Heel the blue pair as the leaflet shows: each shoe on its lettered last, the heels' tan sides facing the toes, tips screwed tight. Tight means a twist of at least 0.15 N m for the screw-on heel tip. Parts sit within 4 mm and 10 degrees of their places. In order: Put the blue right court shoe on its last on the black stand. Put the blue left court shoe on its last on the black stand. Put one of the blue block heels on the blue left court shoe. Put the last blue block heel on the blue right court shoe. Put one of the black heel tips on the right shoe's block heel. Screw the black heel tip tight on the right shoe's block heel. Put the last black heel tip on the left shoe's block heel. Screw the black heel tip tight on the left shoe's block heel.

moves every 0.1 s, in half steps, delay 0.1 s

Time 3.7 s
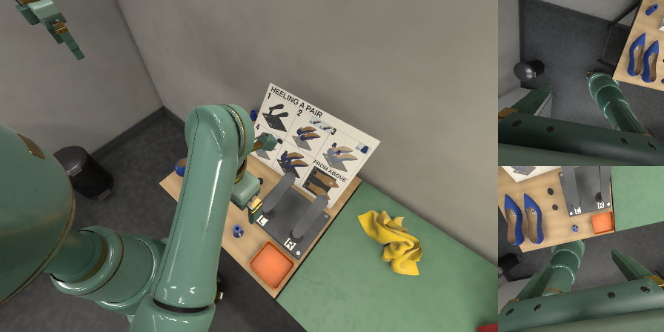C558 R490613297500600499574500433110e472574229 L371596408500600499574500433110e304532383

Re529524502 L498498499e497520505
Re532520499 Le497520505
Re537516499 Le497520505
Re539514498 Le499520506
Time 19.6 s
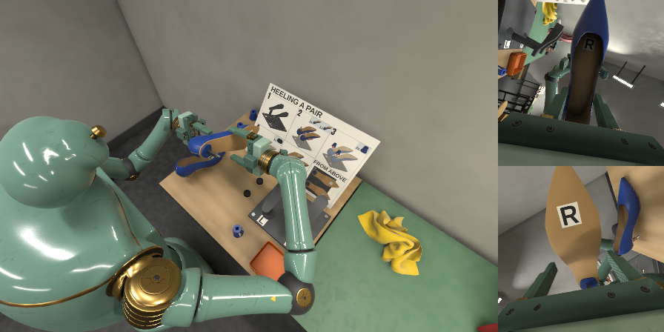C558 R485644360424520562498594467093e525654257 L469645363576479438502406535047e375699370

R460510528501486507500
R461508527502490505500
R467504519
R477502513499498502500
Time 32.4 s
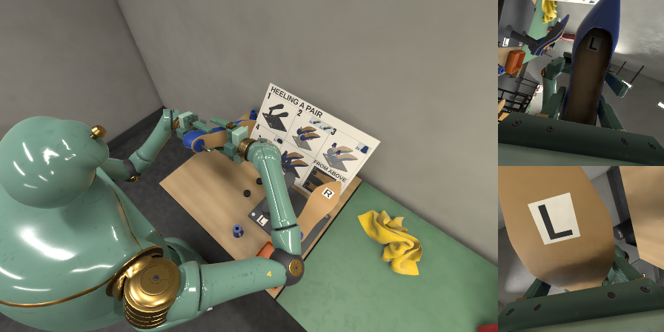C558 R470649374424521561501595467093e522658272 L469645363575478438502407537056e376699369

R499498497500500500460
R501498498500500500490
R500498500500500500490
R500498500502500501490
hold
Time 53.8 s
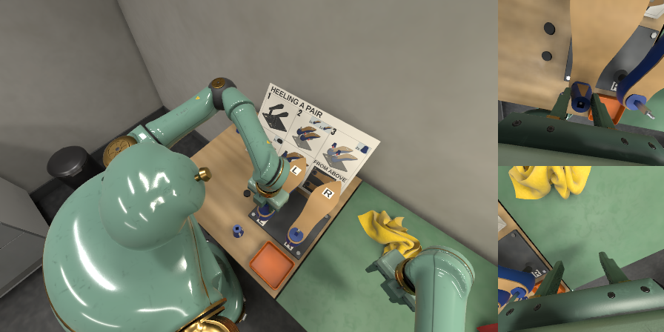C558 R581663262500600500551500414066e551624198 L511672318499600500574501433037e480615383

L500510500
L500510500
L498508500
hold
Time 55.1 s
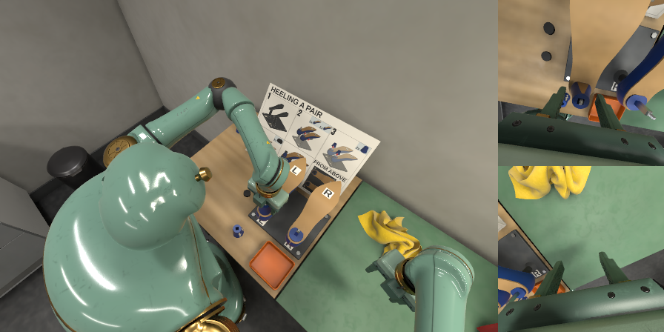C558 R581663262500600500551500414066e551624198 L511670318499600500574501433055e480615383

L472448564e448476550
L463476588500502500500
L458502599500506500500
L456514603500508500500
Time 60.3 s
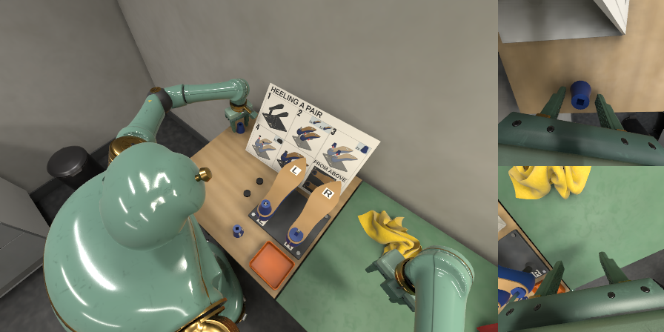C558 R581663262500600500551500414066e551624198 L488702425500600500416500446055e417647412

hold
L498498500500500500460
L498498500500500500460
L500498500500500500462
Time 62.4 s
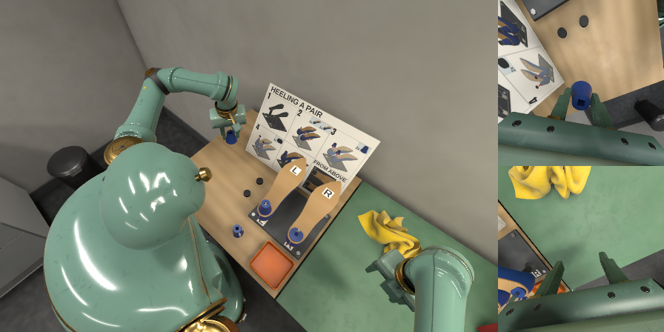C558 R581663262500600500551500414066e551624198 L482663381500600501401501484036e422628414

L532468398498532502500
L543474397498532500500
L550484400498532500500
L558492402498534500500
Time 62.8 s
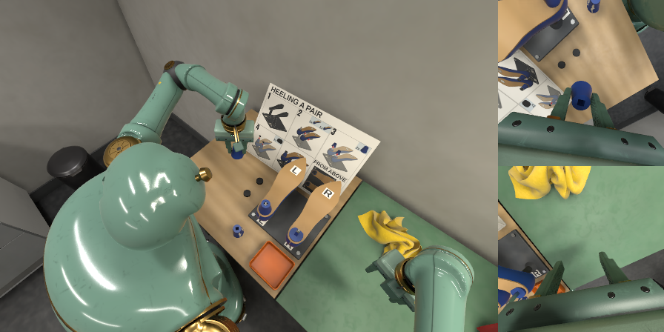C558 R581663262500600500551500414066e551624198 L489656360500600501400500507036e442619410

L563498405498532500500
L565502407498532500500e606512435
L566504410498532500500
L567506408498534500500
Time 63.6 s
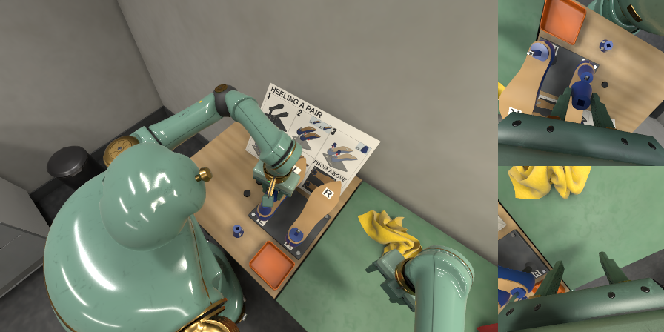C558 R581663262500600500551500414066e551624198 L516656321499600502414498552036e482620381

L565506414498522498500
L560506419498518498500
L547504434498512498500
L532502454498506498500
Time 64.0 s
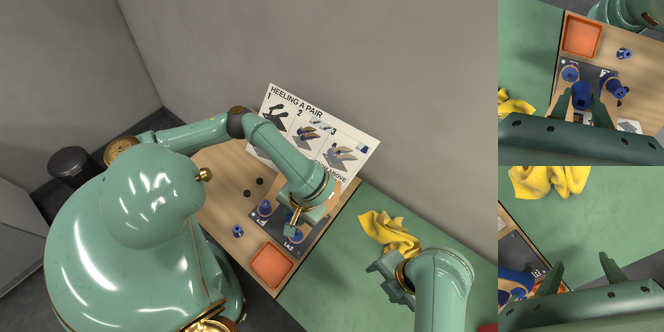C558 R581663262500600500551500414066e551624198 L531658301498600501425498566036e492622361

L518502475
hold
hold
L498498500500502500500
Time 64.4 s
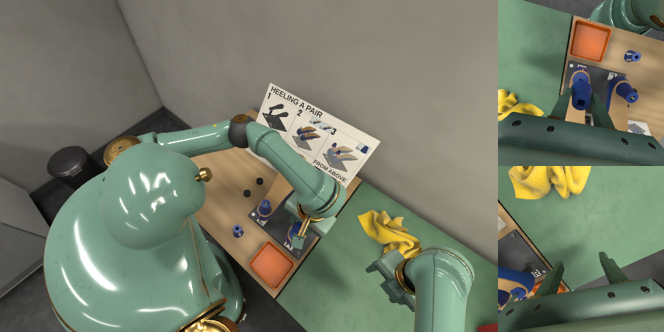C558 R581663262500600500551500414066e551624198 L534658297500600501426499567036e495623354

hold
hold
hold
L500504498
L500508498498500502500
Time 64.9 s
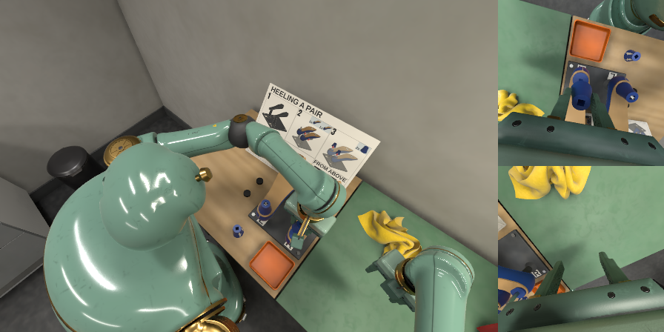C558 R581663262500600500551500414066e551624198 L534658297499600501427499568036e495623354

L498510498
L498510500
L498510500
L500510500
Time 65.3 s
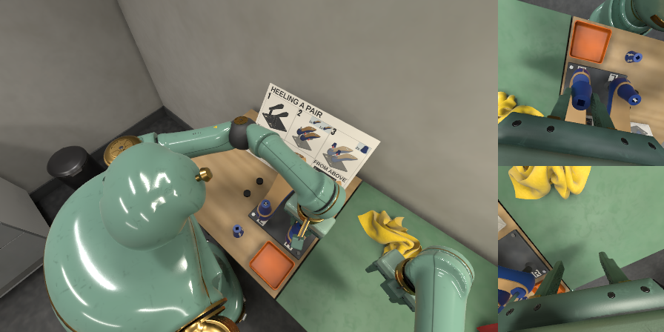C558 R581663262500600500551500414066e551624198 L534660297499600500427499568036e495625354

L500510500
L498510500
L498510500
L498510500
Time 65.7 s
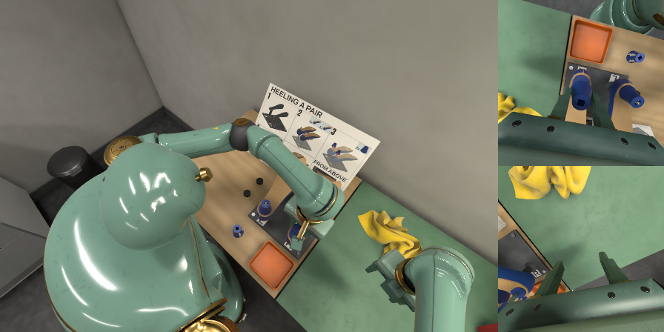C558 R581663262500600500551500414066e551624198 L534663297499600500427499568036e495627354

L500510500
L500510500
L498510500
L498510500
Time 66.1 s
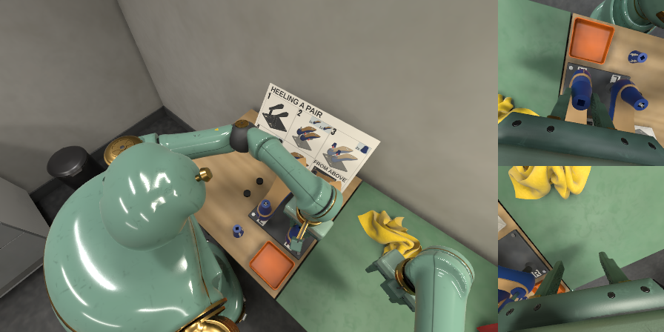C558 R581663262500600500551500414066e551624198 L534665297499600500427499568036e495629354

L498514500
L498512500
L498510500
L498510500
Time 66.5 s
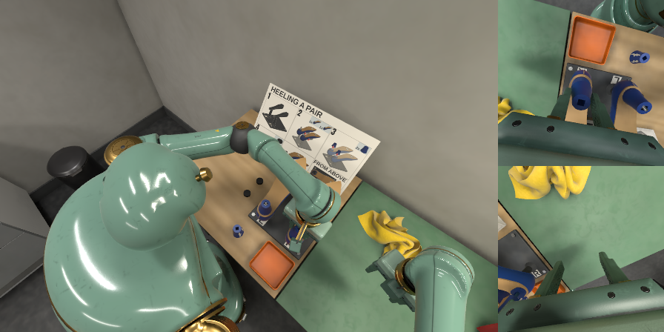C558 R581663262500600500551500414066e551624198 L534668297499600500426499568036e495631355

L498510500
L498510500
L498510500
L498510500
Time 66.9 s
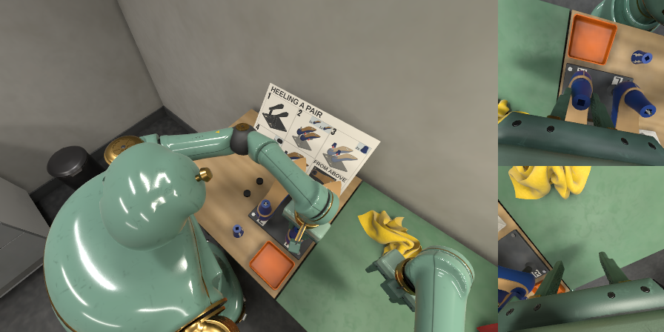C558 R581663262500600500551500414066e551624198 L534670297499600500427499568036e495633355

L498510498
L500510498
L498510500
L498510500
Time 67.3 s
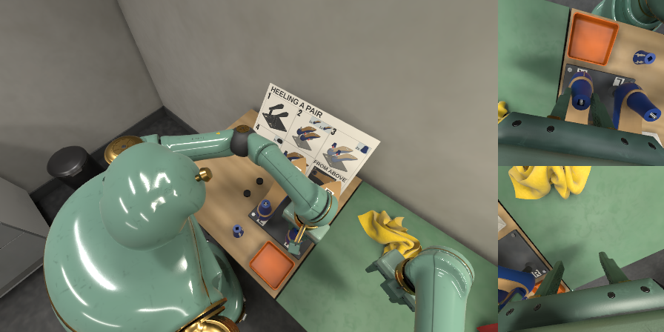C558 R581663262500600500551500414066e551624198 L534672297499600500427499568036e494635355

hold
hold
hold
L500502500500500500519
hold
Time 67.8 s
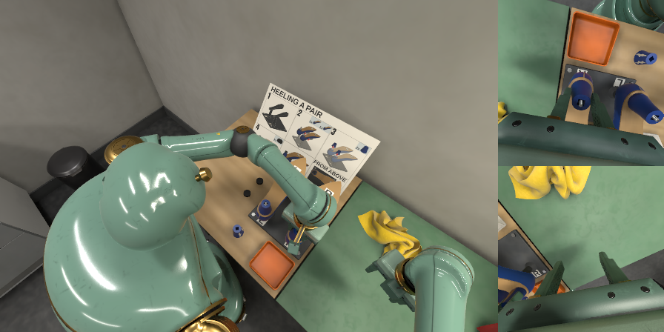C558 R581663262500600500551500414066e551624198 L534673297499600500427499568036e494636355

hold
hold
R486498509500498500497 L498482500
R464496525500498500507 L498454500e503468497
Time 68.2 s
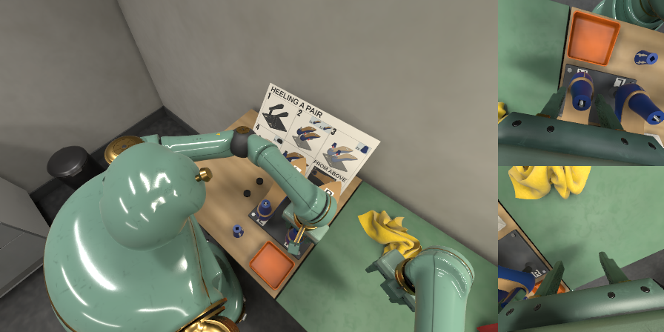C558 R581663262500600500551500414066e551624198 L534674297499600500427499568055e494636355

R442494543500494500500 L487434514e497452516
R425492556500488500500 L467434538500500500504e488448545
R415494564500484500495 L448452561500500500503e476460573
R412494567500480502500 L436478578e465480589
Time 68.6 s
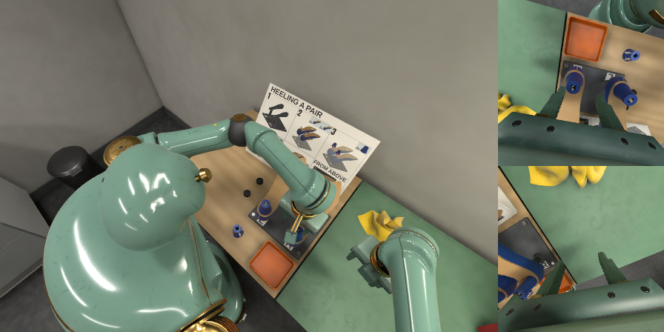C558 R568662272501600500556500417063e553622201 L530661302499600500427500568059e493627359

R412492567500476502496 L429498585e453494596
R412494565500474502500 L426504587e445502597
R412494565502472502500 L426504587502500502504e440504589
R412494565502472500500 L426504587e432504588
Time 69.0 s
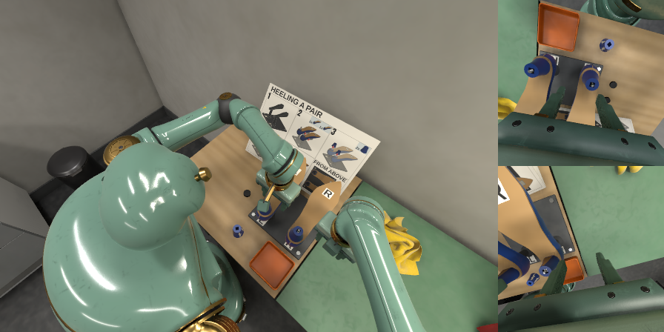C558 R550661286500600499570500429056e557619214 L515660319500600499427500568061e484625379

R411492565502472500495 L424506586e422494586
R411492565500472502500 L424506586502500500500e411488583
R412494567500472502500 L426504587502500500504e404494576
R412494567502472500500 L426504587e400506567
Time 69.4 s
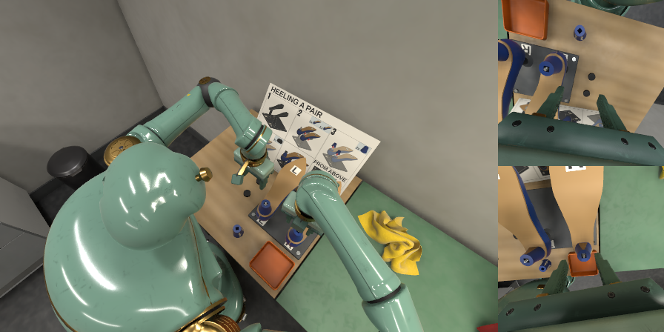C558 R533660298500600500582500442051e559615232 L502661335500600500427500568062e468625397

R416498568502472500496 L426506587
R419502571502472502500e478504604 L426504587
R426510576502474502500e472518604 L424504586e372500542
R435522582502472500500e466528601 L424504586e366498533
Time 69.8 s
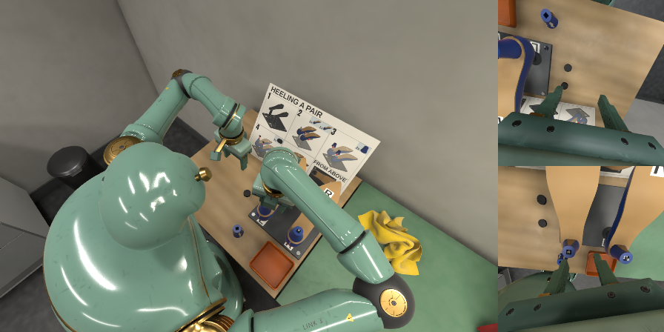C558 R514660315499600500593501463047e556614254 L485662356500600500427500568066e445627410

R449534587502472500500e463540594 L426504587
R463546588502472500500e462554584 L427506585
R479556588502474500500e460566571 L432504580
R494566585502474500500 L441502567
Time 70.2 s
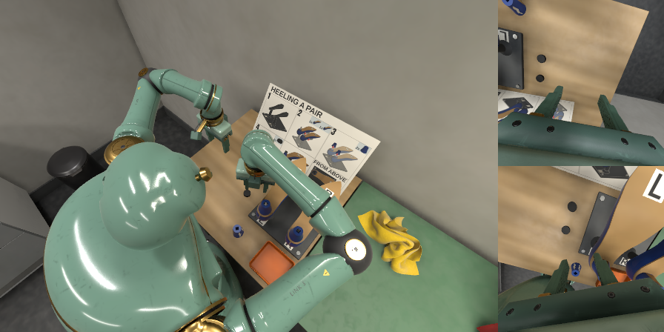C558 R504668333499600500598501482047e548621274 L470663374500600500427501568066e417628414

R509572582502478500500 L459502547
R520576578502482500500 L481502523
R526570569504488501500
R523560556504492499500
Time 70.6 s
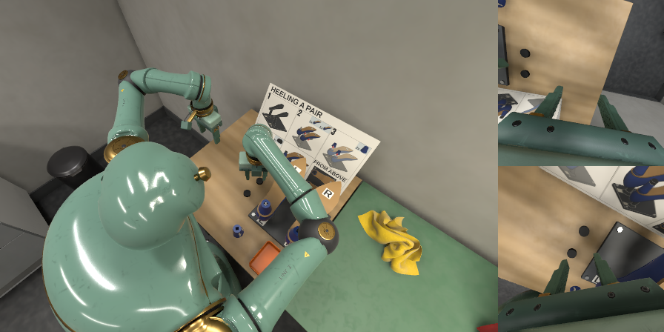C558 R505683350498600499600502498047e539636286 L463663382500600500427500568066e401628412

R516542538
R509520516502498498500
hold
R504500499
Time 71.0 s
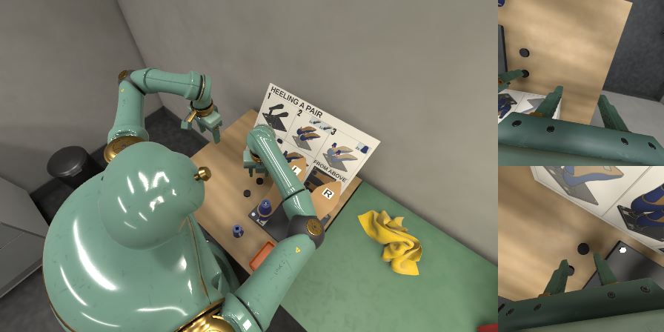C558 R508690357498600500600502501047e534643289 L463663382500600500427500568066e401628412

hold
R502512500
R506536501e494532499
R506554501
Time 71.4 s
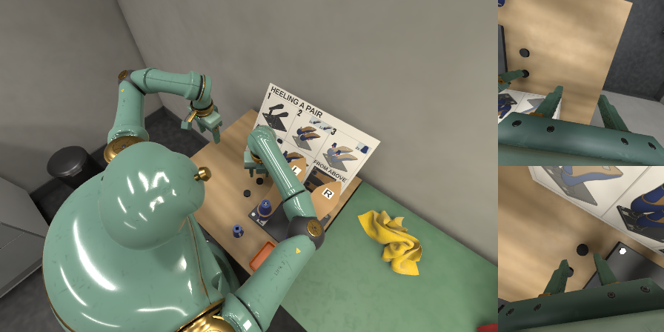C558 R508692357498600501600502501047e534644289 L463663382500600500427500568066e401628412

R504554501500502498500
R502542500
R500528500
R498518498
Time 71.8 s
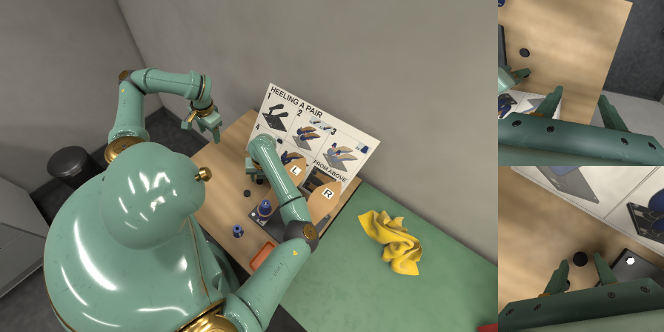C558 R510702358500600501600500500047e532652288 L463663382500600500427500568066e401628412

R502500500500500500500 L502500500
hold
hold
R500500498
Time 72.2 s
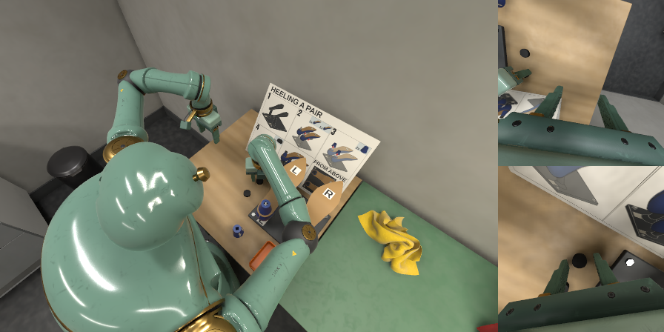C558 R510702358500600502600500500047e532652288 L463663382500600500427500568066e401628412

hold
R502502500
R500502500
Re504488501
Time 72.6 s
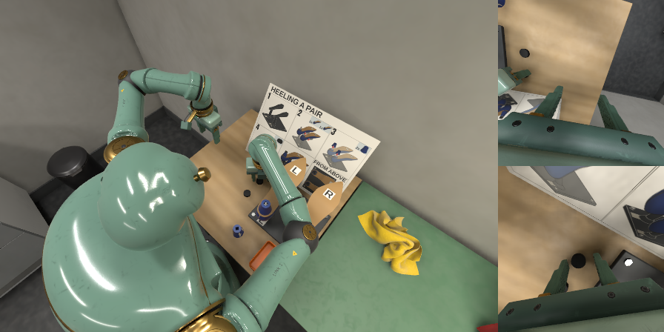C558 R510702358500600501600500500047e532652288 L463663382500600500427500568066e401628412

hold
Re506484499
hold
hold
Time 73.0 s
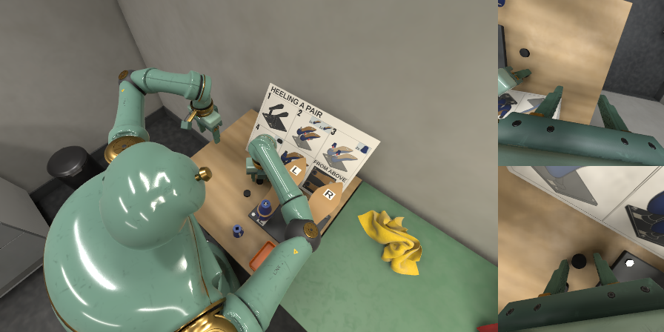C558 R510703358500600501600500500047e533649289 L463663382500600500427500568066e401628412

hold
hold
Re504484501
Re509460504
Re511442506
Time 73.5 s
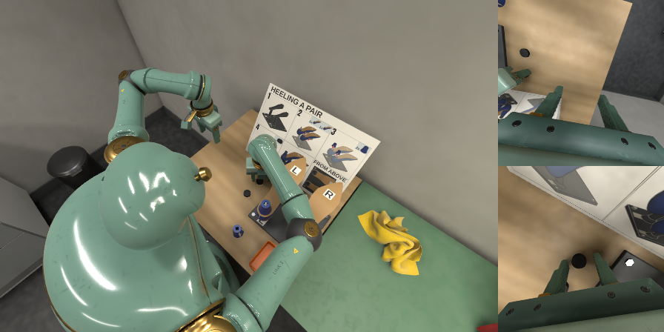C558 R510703358500600501600500500047e533648289 L463663382500600500427500568066e401628412

Re507436508
R498498498e502436509
Re498446508
hold
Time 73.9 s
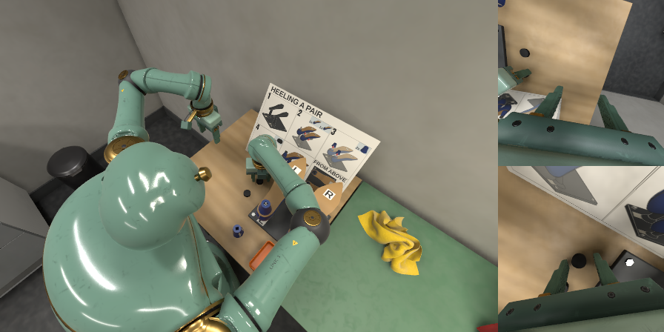C558 R510702358500600501600500500047e534635290 L463663382500600500427500568066e401628412

hold
hold
R497504497498500502500
R493510496
R493510496
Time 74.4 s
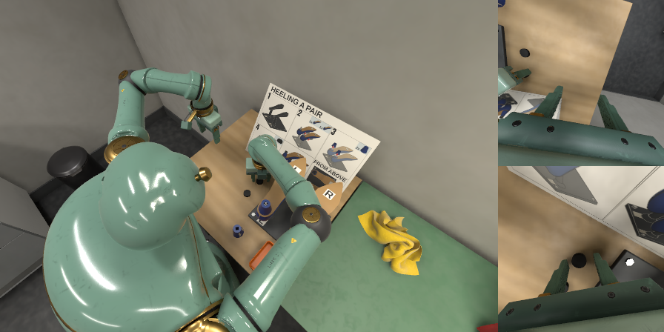C558 R510702358500600501600500499047e534632291 L463663382500600500427500568066e401628412

R497506497
R500504498
hold
R500500500
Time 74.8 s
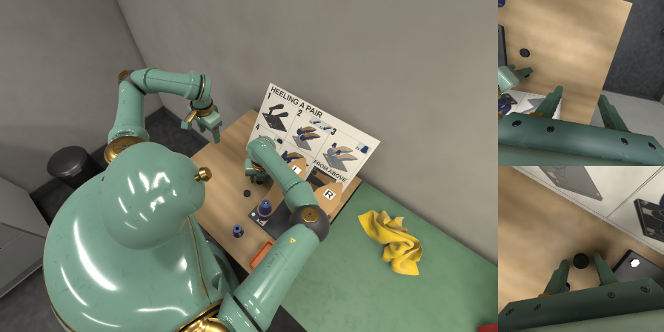C558 R509704357499600500600501500047e534633291 L463663382500600500427500568066e401628412

R498498500500500500460
R498498500500500500460
R500498500500500500460
R500500500500500500490
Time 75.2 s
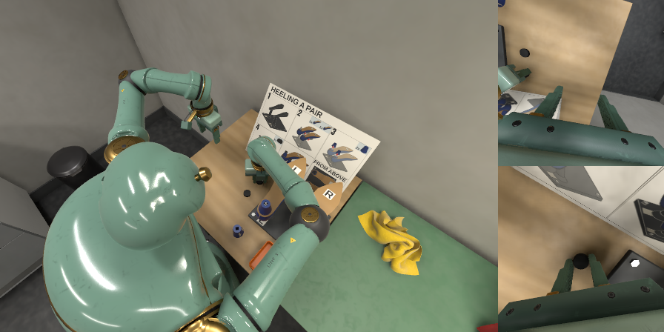C558 R509704357499600500600501500027e534633291 L463663382500600500427500568066e401628412

R498500500500500500490
R498500498500500500490
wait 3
R500500500
hold
hold
R500480498
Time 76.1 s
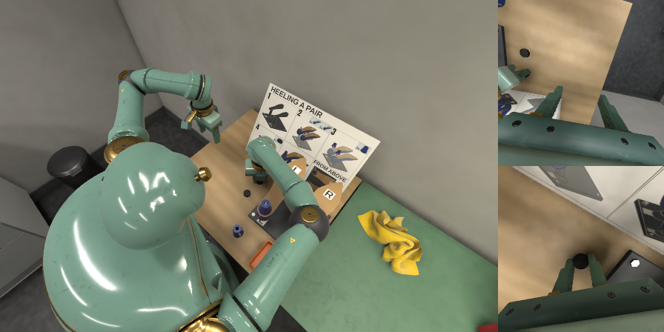C558 R509704357499600500600501500027e534633291 L463663382500600500427500568066e401628412

R501458496
R499438485500490500500
R496428472500476500500
R496424460500454500500
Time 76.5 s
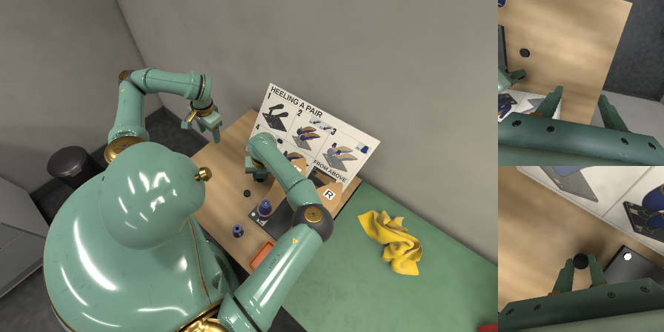C558 R509697356499600500600501502027e535628290 L463663382500600500427500568066e401628412

R496424452498434500500
R497424448498418500500
R499426449498406500500
R504428444498400500500
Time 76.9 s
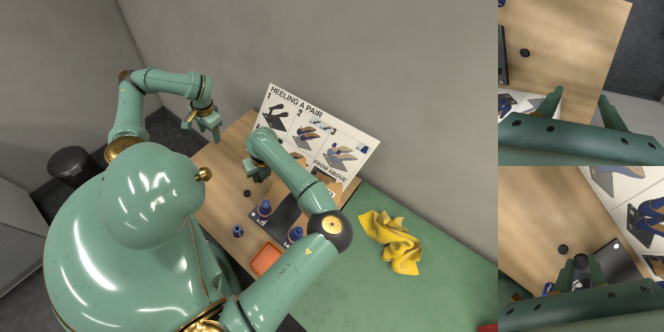C558 R508683348499600501593500537027e542620283 L463663382500600500427500568066e401628412

R509434439498400498500
R516440434498400498500
R523446429498400498500
R532456427498400500500
